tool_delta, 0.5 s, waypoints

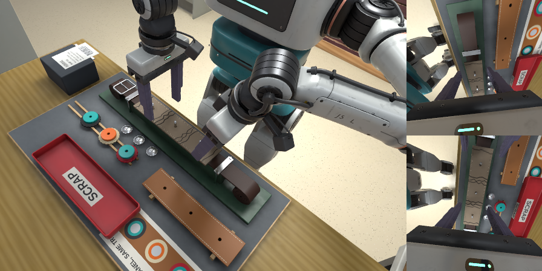R -64 480 454, 0 100 0, -67 0 -74, 78. L 51 484 349, -25 94 23, -67 0 -74, 78. Base. Camera 602, 6 79 60, 100 -7 0

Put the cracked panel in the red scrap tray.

R500499545500500500500 L515500542500500500500 B500500500
